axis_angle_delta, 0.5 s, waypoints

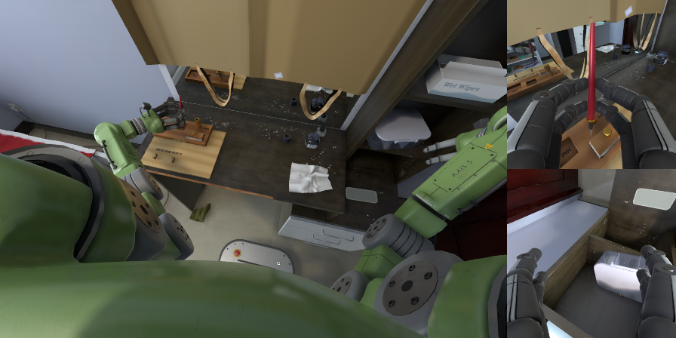R 512 -503 295, 39 -39 -84, -11 88 -46, 126, tips 18 -74 147, 18 74 147, -18 74 147, -18 -74 147. L 569 418 178, 77 -59 -23, -62 -77 -11, 4, tips 19 10 146, 18 -10 147, -18 -11 148, -18 11 147. Base. Camera 94 15 769, 44 10 -89, 22 -98 0

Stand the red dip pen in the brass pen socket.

right position: 0.0 -0.1 0.0; rotation: 0.97 -0.24 0.00 0.1
left position: 4.1 -2.2 0.1; rotation: -0.78 -0.43 0.45 17.2; gripper: 0.0; thumb: 0.0 -0.6 -0.2; index: 0.0 1.0 -0.4; middle: 0.0 1.2 -0.5; ring: 0.0 -1.3 -0.6
base: 0.0 0.0 0.0
